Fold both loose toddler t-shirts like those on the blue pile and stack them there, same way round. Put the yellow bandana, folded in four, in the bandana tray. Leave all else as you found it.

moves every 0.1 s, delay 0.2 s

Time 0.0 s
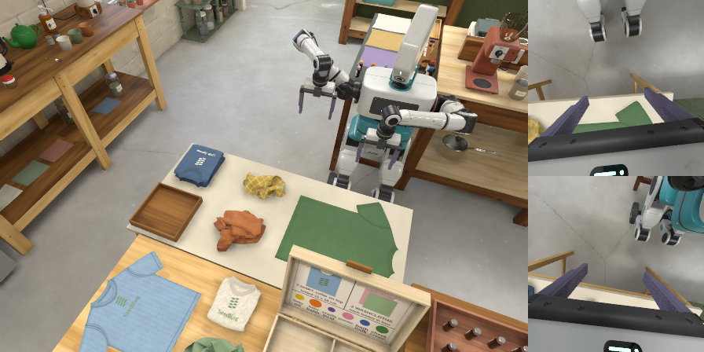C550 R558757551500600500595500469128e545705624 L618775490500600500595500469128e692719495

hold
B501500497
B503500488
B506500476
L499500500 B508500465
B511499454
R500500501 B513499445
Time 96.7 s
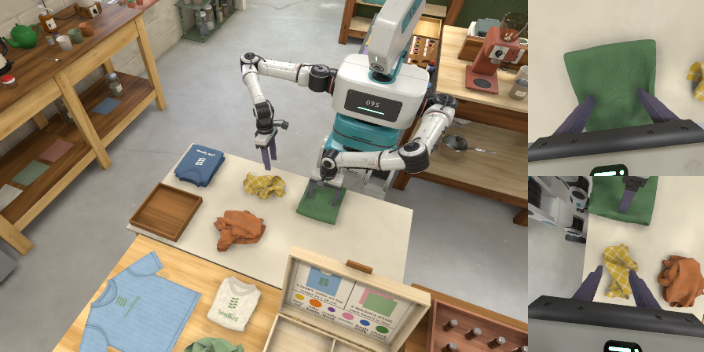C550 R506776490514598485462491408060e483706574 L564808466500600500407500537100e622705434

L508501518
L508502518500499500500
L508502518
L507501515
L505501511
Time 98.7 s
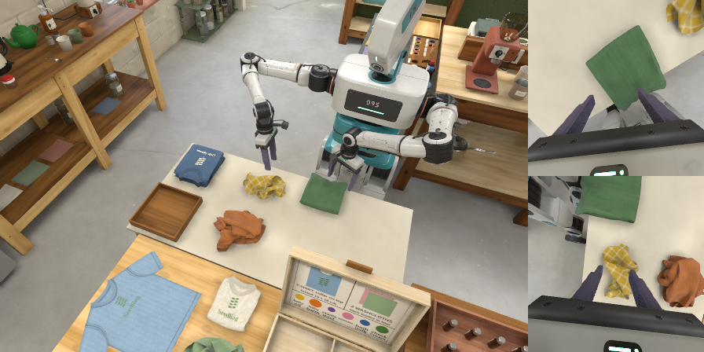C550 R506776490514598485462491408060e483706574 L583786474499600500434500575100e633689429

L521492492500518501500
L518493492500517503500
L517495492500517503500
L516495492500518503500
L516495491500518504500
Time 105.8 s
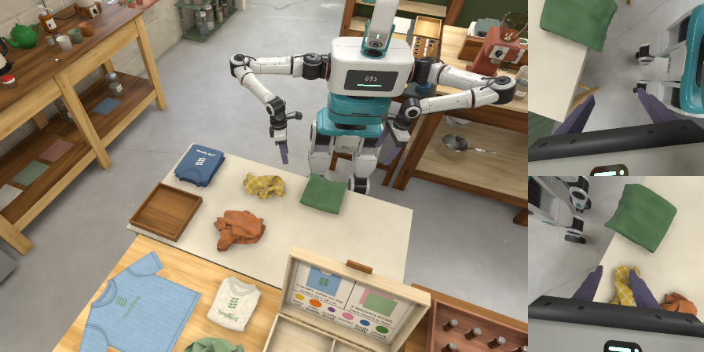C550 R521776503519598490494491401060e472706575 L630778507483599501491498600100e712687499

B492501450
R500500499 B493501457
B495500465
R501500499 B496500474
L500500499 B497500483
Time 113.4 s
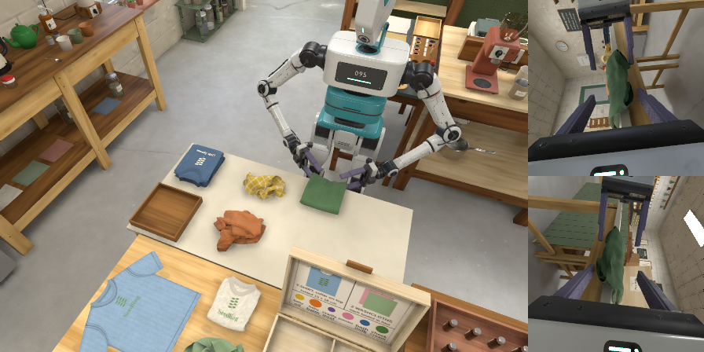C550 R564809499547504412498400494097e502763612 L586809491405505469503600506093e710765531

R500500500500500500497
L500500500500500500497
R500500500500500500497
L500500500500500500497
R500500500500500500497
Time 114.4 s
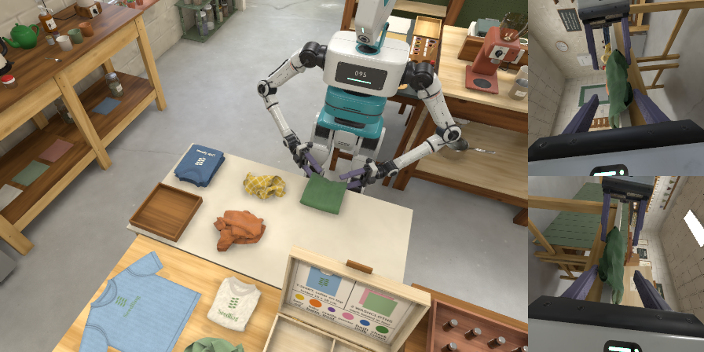C550 R564809499547504412498400494082e502763612 L586809491405505469503600506078e710765531

R500500500500500500497
L500500500500500500497
R500500500500500500497
L500500500500500500497
R500500500500500500497
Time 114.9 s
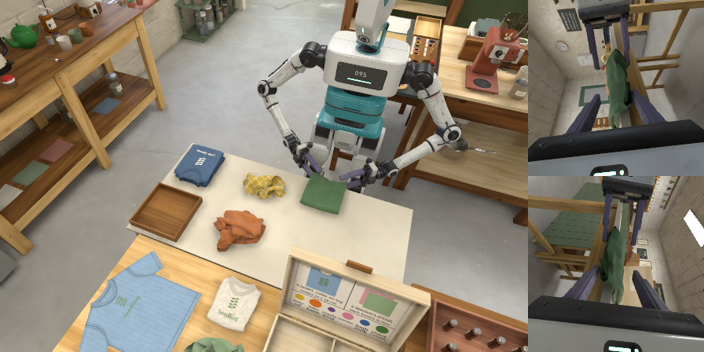C550 R564809499547504412498400494073e502763612 L586809491405505469503600506072e710765531

L500500500500500500497
R500500500500500500497
L500500500500500500497
R500500500500500500497
L500500500500500500497
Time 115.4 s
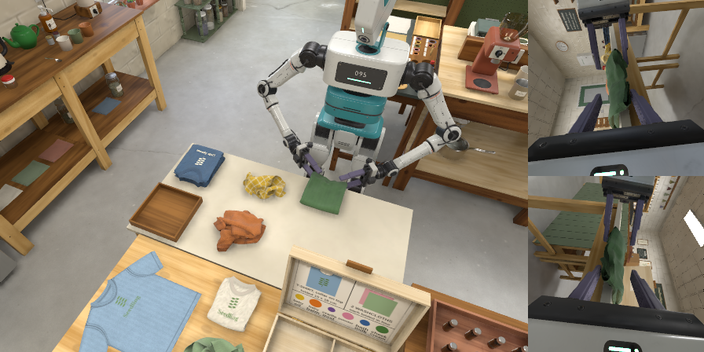C550 R564809499547504412498400494067e502763612 L586809491405505469503600506063e710765531

R500500500500500500497
L500500500500500500497
R500500500500500500497
L500500500500500500497
R500500500500500500497
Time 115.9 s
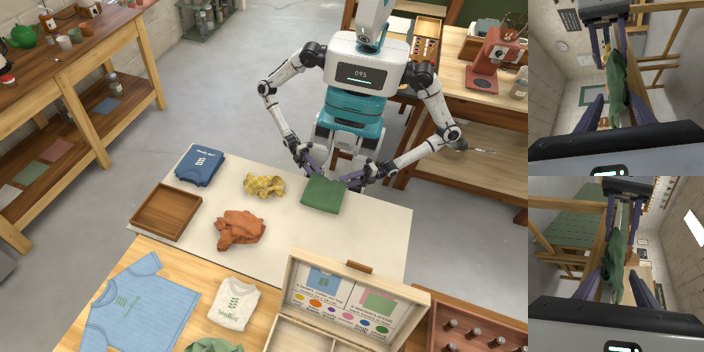C550 R564809499547504412498400494058e502763612 L586809491405505469503600506057e710765531

L500500500500500500497
R500500500500500500497
L500500500500500500497
R500500500500500500497
L500500500500500500497
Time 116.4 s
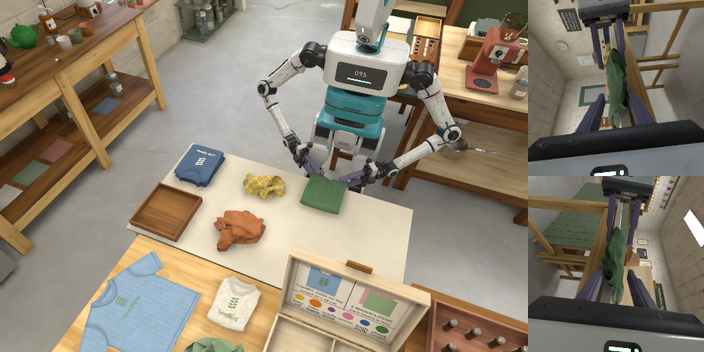C550 R564809499547504412498400494052e502763612 L586809491405505469503600506048e710765531

R500500500500500500497
L500500500500500500497
R500500500500500500497
L500500500500500500497
R500500500500500500497
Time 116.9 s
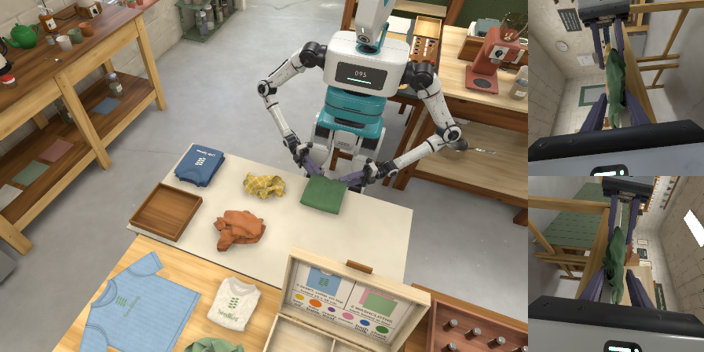C550 R564809499547504412498400494043e502763612 L586809491405505469503600506042e710765531

L500500500500500500497
R500500500500500500497
L500500500500500500497
R500500500500500500497
L500500500500500500497
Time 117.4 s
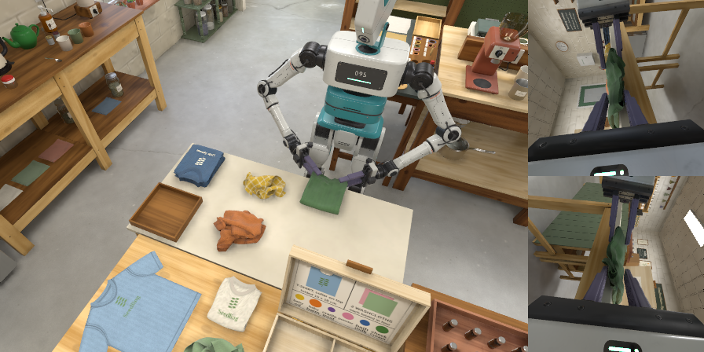C550 R564809499547504412498400494038e502763612 L586809491405505469503600506036e710765531

R500500500500500500497
L500500500500500500497
R500500500500500500497
L500500500500500500497
R500500500500500500497
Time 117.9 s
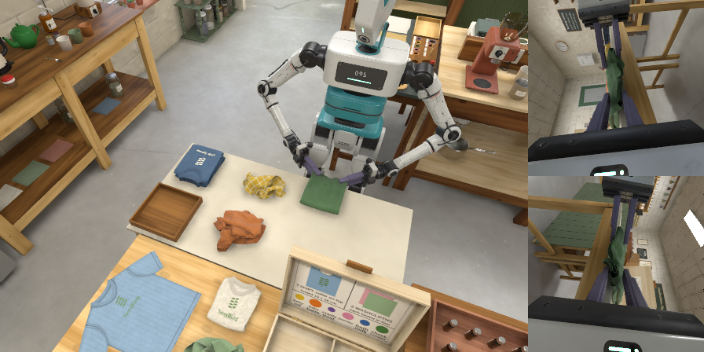C550 R564809499547504412498400494028e502763612 L586809491405505469503600506027e710765531

L500500500500500500497
R500500500500500500497
L500500500500500500497
R500500500500500500497
L500500500500500500497
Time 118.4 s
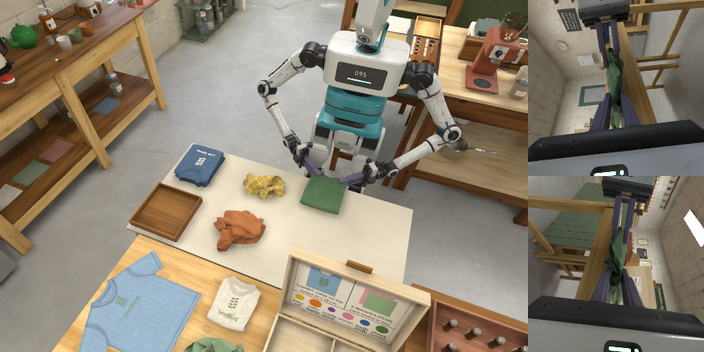C550 R564809499547504412498400494023e502763612 L586809491405505469503600506018e710765531

R500500500500500500497
L500500500500500500497
R500500500500500500497
L500500500500500500497
R500500500500500500497
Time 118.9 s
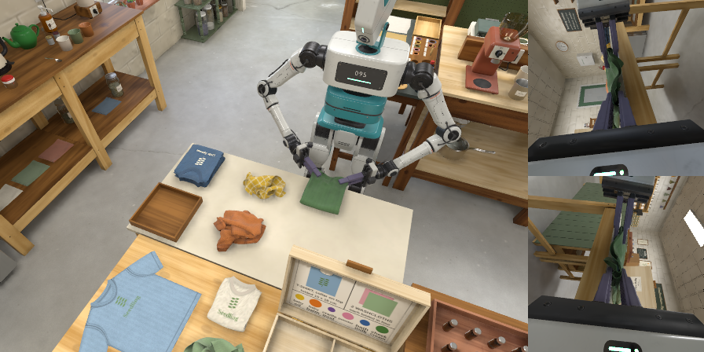C550 R564809499547504412498400494014e502763612 L586809491405505469503600506012e710765531

L500500500500500500497
R500500500500500500497
L500501500
hold
hold
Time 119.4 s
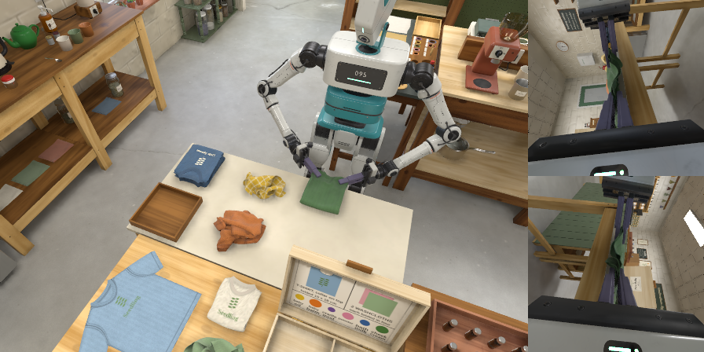C550 R564809499547504412498400494007e502763612 L586809490405504469503600506006e710765531

hold
R500500500500500500497
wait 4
R500497500503500499506 L500497500502500499500
R500493499505500498500e492493501 L500492499505500498500
R499487499506500498500e489490501 L500487499506500498500e509490493
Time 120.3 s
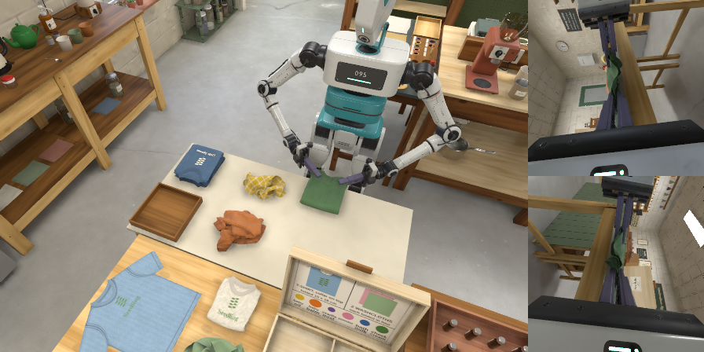C550 R564809499547504412497400494006e502763612 L586809490405504469503600506006e710765531

R499483498506500497500e490489504 L500483498507500497500
R499483498508500497500e492490505 L499484497508500496500
R499485497509500496500 L498486497509500496500
R498486496510500496500 L498486496510500496500
R498485495510500496500 L498485495510500496500
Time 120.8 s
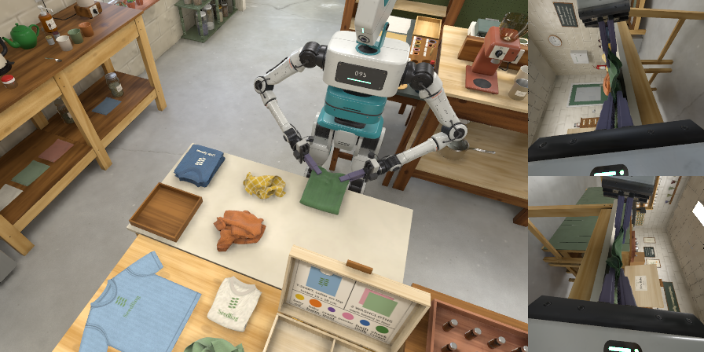C550 R564803498547513413493402482006e497758614 L586802490405513470508598518006e714760529

R498484494510500496500 L498484494510500497500
R497484493509500496500 L497484493510500497500
R498487494507500496500 L497486494508500497500
R499491496505500497500 L498490495505500498500
R499495498
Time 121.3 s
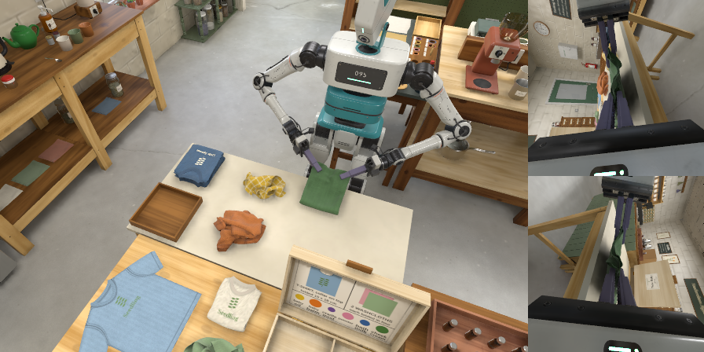C550 R563795496549524416487407465006e496756616 L585795487407524473514593535006e716757527

R499498499 L500498499
hold
L500500500
hold
hold
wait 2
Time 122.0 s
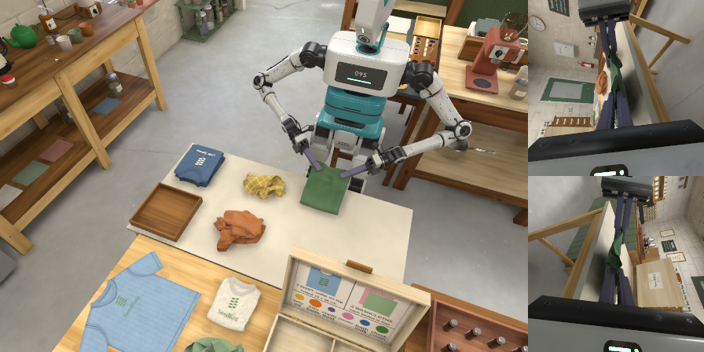C550 R562792494550528418484410460006e496756616 L584792486407528475516590540006e716757527

hold
R500500500501500500500
L500499500501500499500
R499496498503500499500 L499496498503500498500
R498492495505500498500 L498492495506500498500
R497487492509500496500 L497487492509500497500
R496483490512500495500 L496483491511500495500
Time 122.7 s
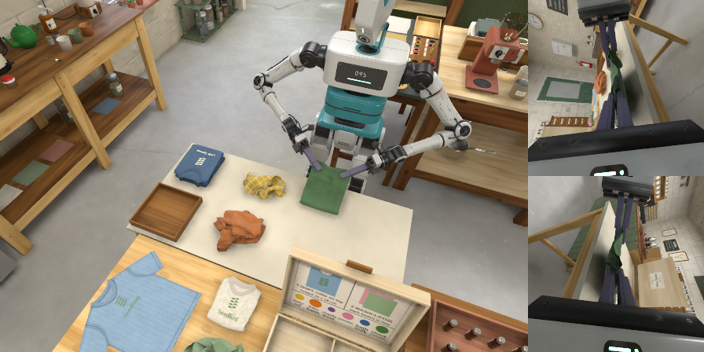C550 R562791494550530419483411457006e497757616 L584790485408530476517589543006e716758527

R496481490513500495500 L496481491513500495500
R496480491512500495500 L496480490513500495500
R496480491512500495500 L496480490512500495500
R496480490512500495500 L496480491512500495500
R496479490513500495500 L496480491513500495500
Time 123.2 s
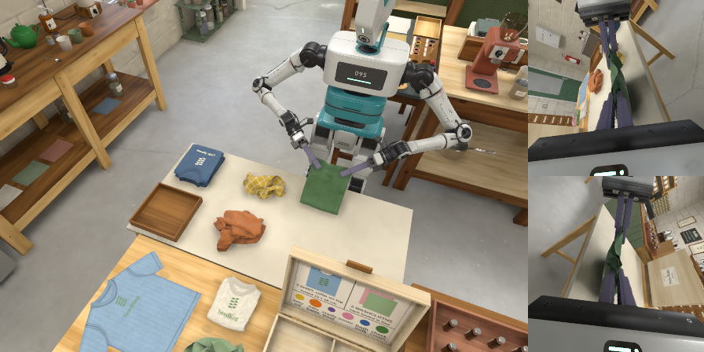C550 R560781489553542427475425439006e495758608 L582781480411542484524575561006e713756519

R496479491513500494500 L496479490513500495500
R496478491512500495500 L496478490513500495500
R496477490512500495500 L496476490512500495500
R497476490512500495500 L496475490512500495500
R496475490512500495500 L496475491512500495500
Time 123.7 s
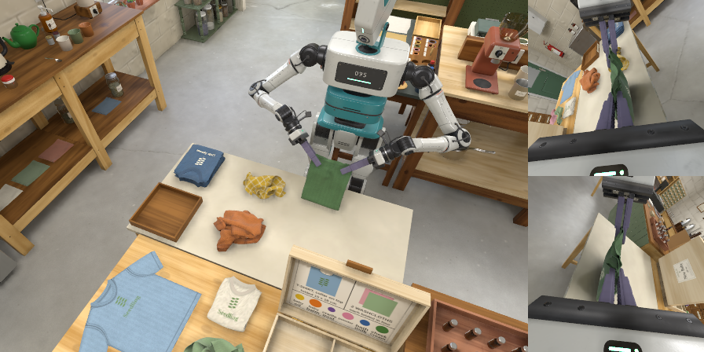C550 R558769483558553438469444423006e492756593 L580769475415553495531555577006e705753506

R496475491513500495500 L496475491512500495500
R496475491513500495500 L496476492513500495500
R497477492512500495500 L497477492513500495500
R497479493512500495500 L497478493512500495500
R498478494512500495500 L497477494511500495500
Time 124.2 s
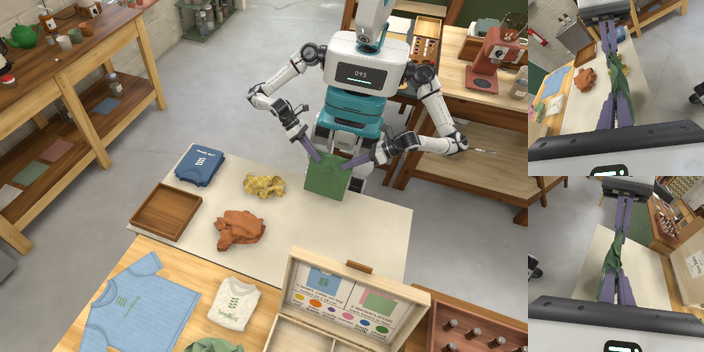C550 R556757479562561451465465413006e490750575 L578757470420560507535535587006e694747493

R498476494511500495500 L497476494511500495500
R498474494511500495500 L498475494511500496500
R498475495511500496500 L498475495511500496500
R499480497509500497500 L499480497509500496500
R500487500506500497500 L500487499507500497500
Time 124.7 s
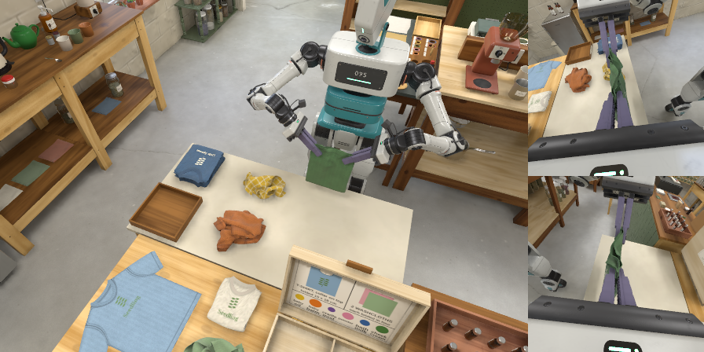C550 R555743475569564466463491407006e491741560 L576743466427564523537510592006e684738484

R499494501503501498500 L500494500
R500498500
R500500499500500500500 L500500501500500500500
hold
R500500500
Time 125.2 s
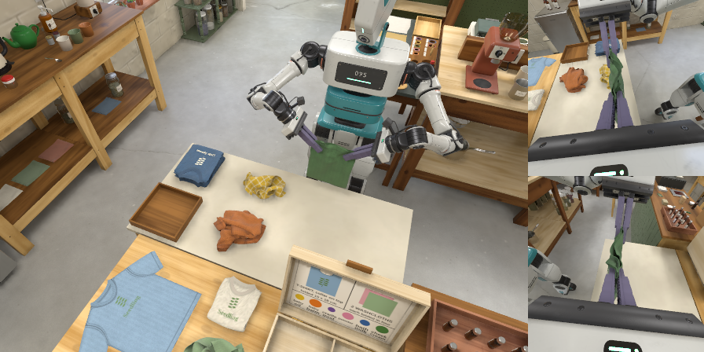C550 R554738475571564471462499407006e492737555 L576738466429564528537501593006e679733481

hold
hold
R500500500501500500500
hold
hold
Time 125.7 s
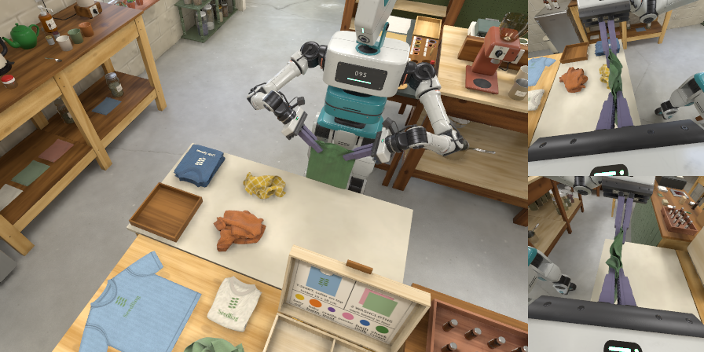C550 R554738475571564471463499407006e492736555 L576738466429564528537500593006e679733481

hold
hold
hold
hold
hold
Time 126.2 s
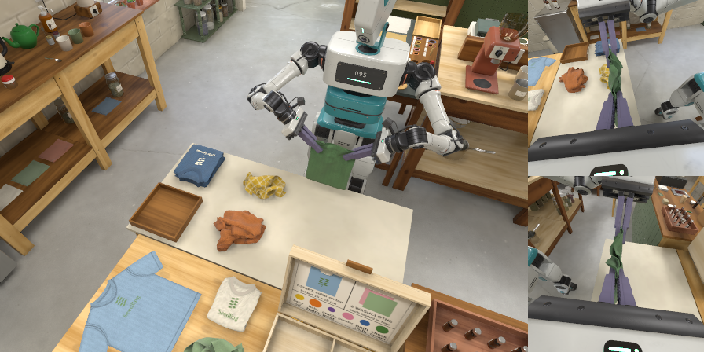C550 R554738475571565472463500407006e492736554 L576738466429564528537500593006e679733481

hold
hold
hold
hold
hold
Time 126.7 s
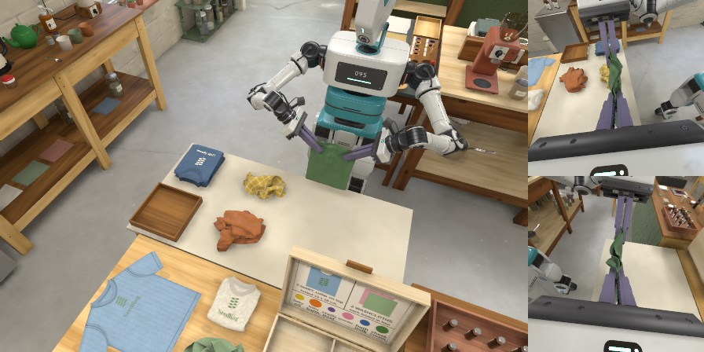C550 R554738475571565472463500407006e492736554 L576738466429564528537500593006e679733481

hold
hold
hold
hold
hold
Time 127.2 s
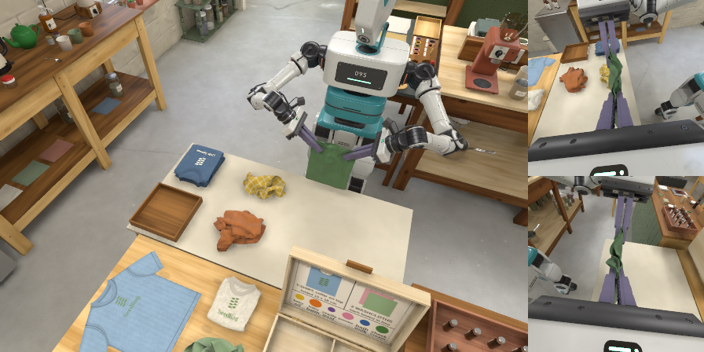C550 R554738475571565472463500407006e492736554 L576738466429564528537500593006e679733481

hold
hold
B500500499
B500500495
B501500488
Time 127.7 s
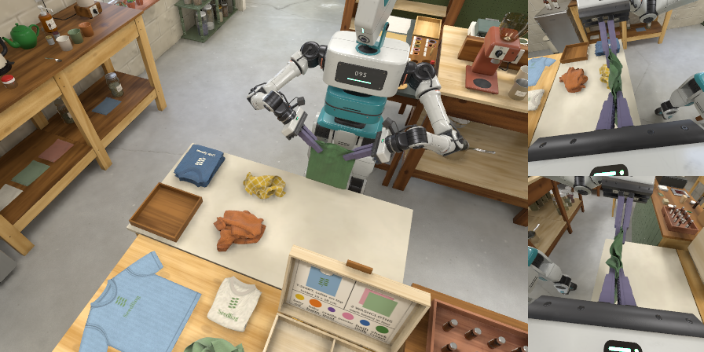C550 R554738475571565472463500407006e492736554 L576738466429564528537500593006e679733481

B501500480
R499500500 L499500500 B501500473
R499500501 B502500467
B502500461
L499500500 B503500455
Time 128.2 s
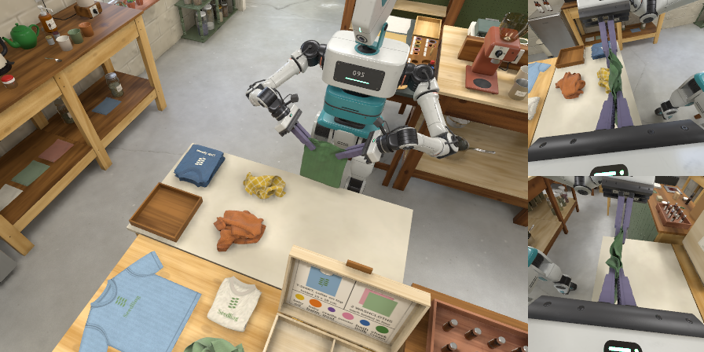C550 R547738478569565467456500410006e490736561 L568738468431564533544500590006e673733477

B503500449
B503500443
R499500500 B503500439
B503500434
B503499430
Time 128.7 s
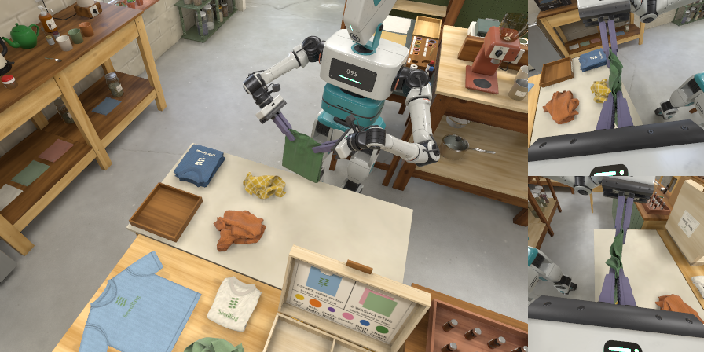C550 R527738491561564454440500420006e487736582 L546738477439564546560500580006e652733466

R500500501 B504499426
L499500501 B504500424
B504500421
B504500419
B505500418
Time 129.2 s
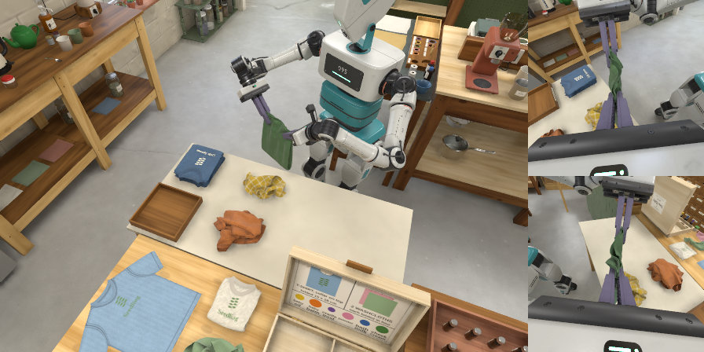C550 R503738517546564439420500440006e490736614 L518738498454564561580500560006e617733458

B505500417
B504499416
B504499417
B504500418
B504500419
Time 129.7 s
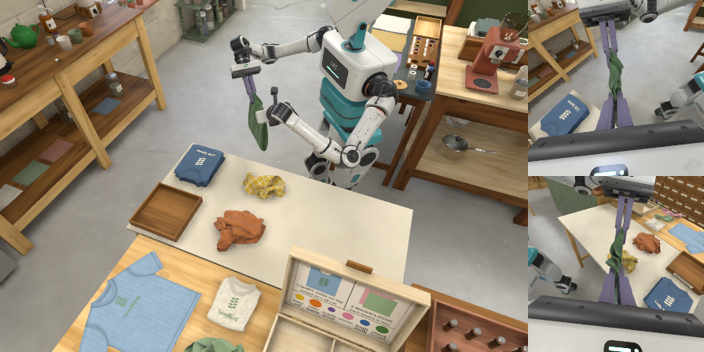C550 R486738552525564428405500467006e504736648 L494738530475564572595500532006e576733461

B504500421
B504500424
B504500428
B504499431
B503499435
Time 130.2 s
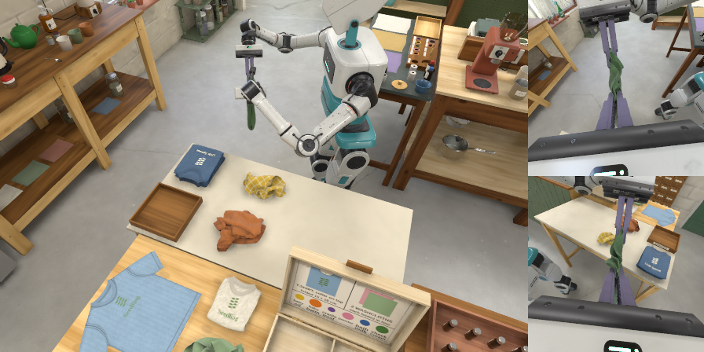C550 R481738589502564424400500497006e527736676 L482738566498564577600500503006e539733475

B503500440
B503500445
L500500498 B503500450
B502500456
R500500499 B502500463
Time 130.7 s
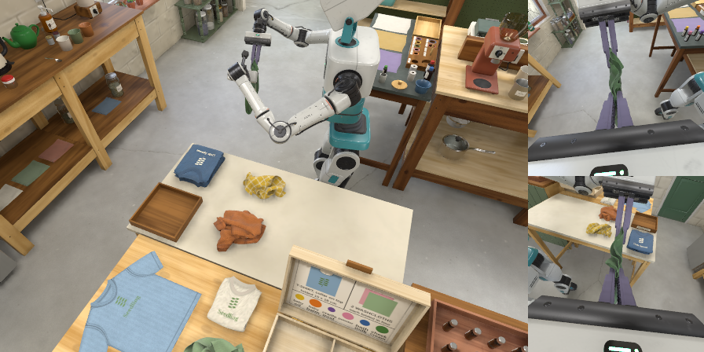C550 R485738618484564425402500520006e551736692 L480738595515564575598500480006e514733494

L500499499 B501500469
B501500475
B501500482
R499500499 L500500499 B501500489
R499500499
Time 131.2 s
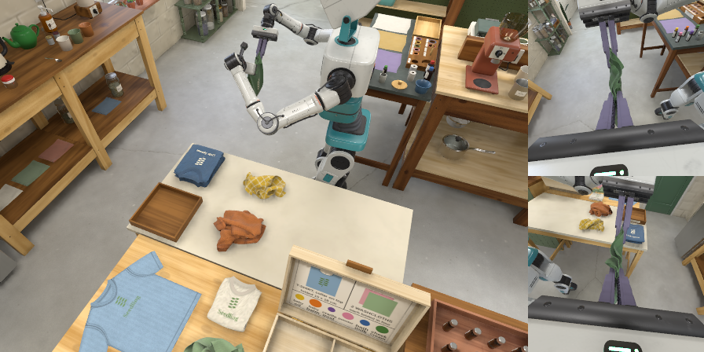C550 R490738632475564428405500532006e566736698 L482738610525564573595500468006e503733507

B504500499
B511500500
B519500500
B526500500
B533500500
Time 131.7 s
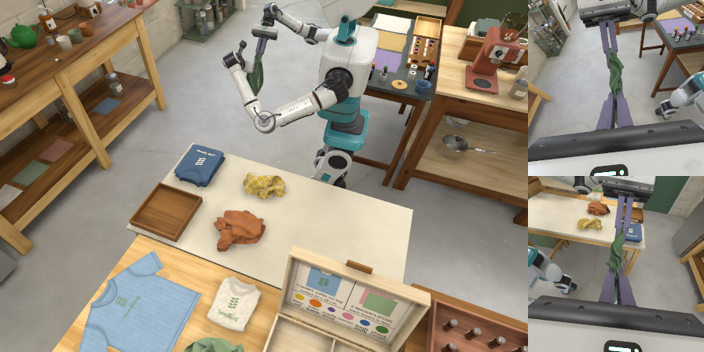C550 R489738634474565428406500534006e566736700 L481738612525564572594501466006e499733510

B540500500
B546500499
B552500499
B557500500
B561500500
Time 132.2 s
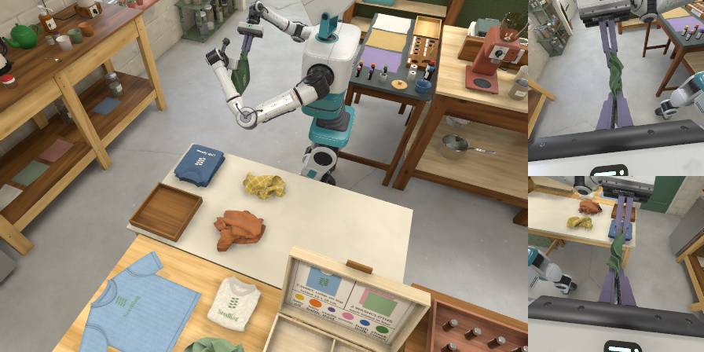C550 R468738641474565428406500534006e548736706 L460738619525564572594500466006e481733516

B564500500
B567500499
B569500499
B570500499
B571500500
